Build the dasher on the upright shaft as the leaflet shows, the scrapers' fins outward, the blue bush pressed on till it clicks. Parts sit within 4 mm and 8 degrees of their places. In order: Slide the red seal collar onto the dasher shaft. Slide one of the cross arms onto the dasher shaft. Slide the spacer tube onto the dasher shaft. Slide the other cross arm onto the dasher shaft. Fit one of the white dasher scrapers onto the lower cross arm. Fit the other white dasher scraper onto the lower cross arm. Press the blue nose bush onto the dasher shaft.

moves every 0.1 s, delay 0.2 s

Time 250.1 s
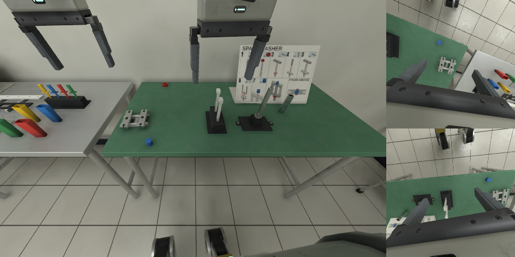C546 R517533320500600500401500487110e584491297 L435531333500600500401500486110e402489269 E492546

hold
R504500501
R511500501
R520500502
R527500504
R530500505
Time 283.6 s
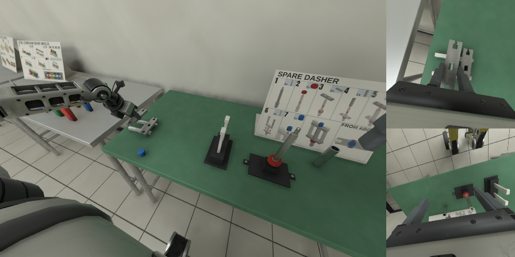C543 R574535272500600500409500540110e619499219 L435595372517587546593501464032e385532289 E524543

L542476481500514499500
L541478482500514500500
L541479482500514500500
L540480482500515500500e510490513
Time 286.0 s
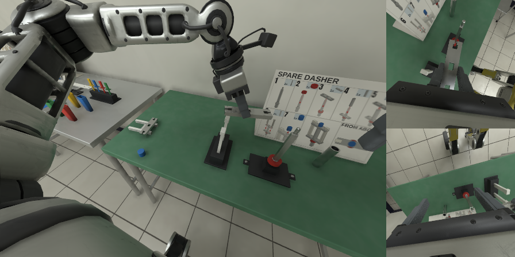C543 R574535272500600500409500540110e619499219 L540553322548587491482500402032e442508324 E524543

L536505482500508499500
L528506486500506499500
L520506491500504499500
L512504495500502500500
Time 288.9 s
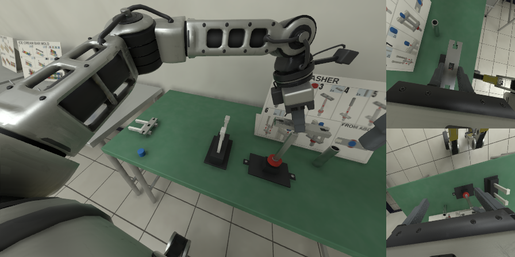C543 R574535272500600500409500540110e619499219 L572558314546587482463501407032e475513322 E524543

L500504500
L500504500
L500505500
L499505500
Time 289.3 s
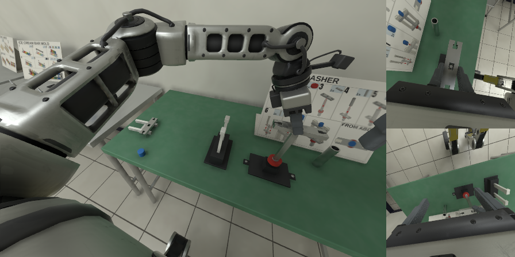C543 R574535272500600500409500540110e619499219 L572561314546587482463500407032e475514322 E524543

L499504500
L500504500
L500504500
L500504500
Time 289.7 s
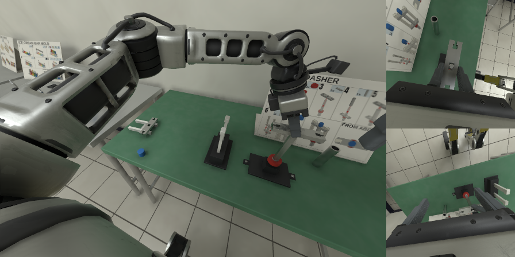C543 R574535272500600500409500540110e619499219 L572563314546587482463501407032e475515323 E524543

L500503500
hold
hold
hold
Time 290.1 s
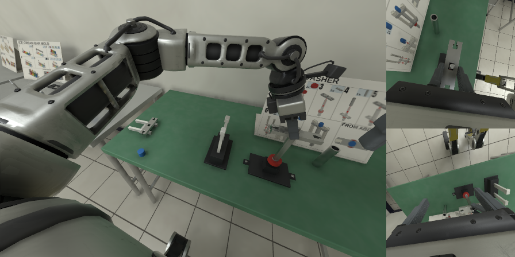C543 R574535272500600500409500540110e619499219 L572565315546587482463500407032e475516323 E524543

L500505499
L500513499499500499500
L499521500
L499527501
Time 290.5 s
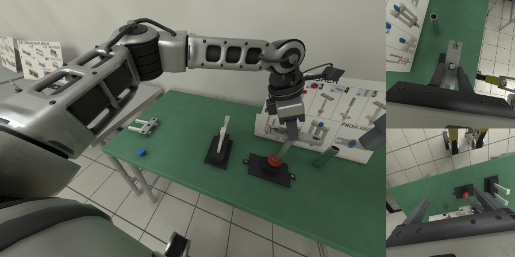C543 R574535272500600500409500540110e619499219 L572567314546587482463500407032e475517323 E524543

L500531499
L500533499
L500532500e504512500
L500528500e502511500
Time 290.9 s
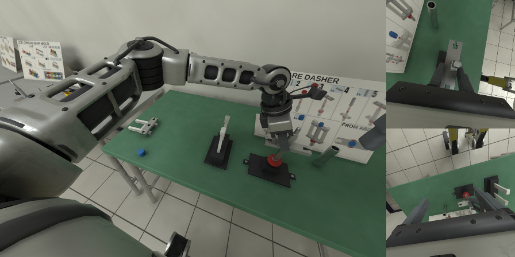C543 R574535272500600500409500540110e619499219 L572580314547586481463500407032e475523324 E524543

L500521500
L499516500
L500513500
L500509499
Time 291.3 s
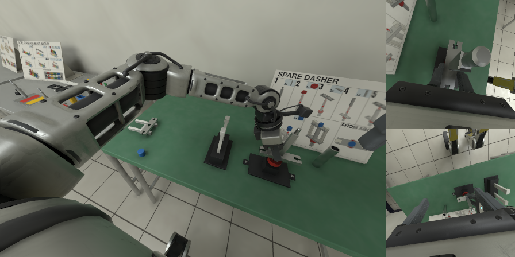C543 R574535272500600500409500540110e619499219 L572592314547586481463500407032e476530324 E524543

L500504499
hold
hold
L500501499500500500516
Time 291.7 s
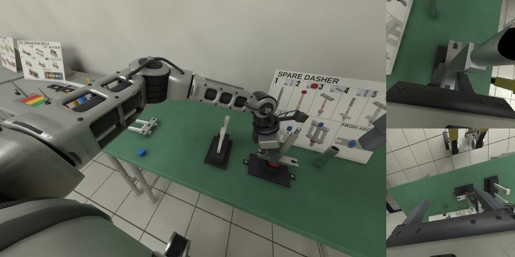C543 R574535272500600500409500540110e619499219 L572595314547586481463500407032e476531324 E524543

hold
hold
hold
R502502502500502500460 L497497502
R506506506499505500460 L491492504
